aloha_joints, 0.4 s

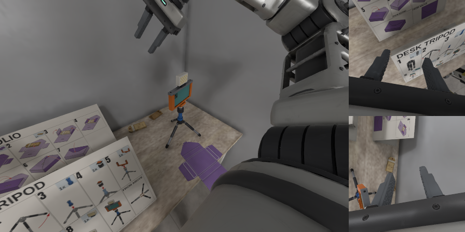R joints 140 64 -109 99 118 -72 -80, 476 -253 1285, 52 42 -75, 70 29 65, 46. L joints 26 64 2 124 -95 96 0, 401 298 1094, 40 -32 -86, -62 -78 0, 60. Torso joints 456. Base. Head -40 40. Camera 105 -55 1339, 59 -49 -64, -64 -77 0
[0.450, 1.122, 0.031, 2.164, -1.650, 1.680, -0.008, 0.54, 2.449, 1.120, -1.894, 1.727, 2.054, -1.251, -1.393, 0.42, 0.456, 0.000, 0.000, 0.000, -0.698, 0.700]

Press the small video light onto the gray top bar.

[0.448, 1.121, 0.031, 2.165, -1.652, 1.679, -0.007, 0.54, 2.504, 1.072, -1.922, 1.997, 1.808, -0.930, -1.113, 0.42, 0.456, 0.000, 0.000, 0.000, -0.696, 0.700]
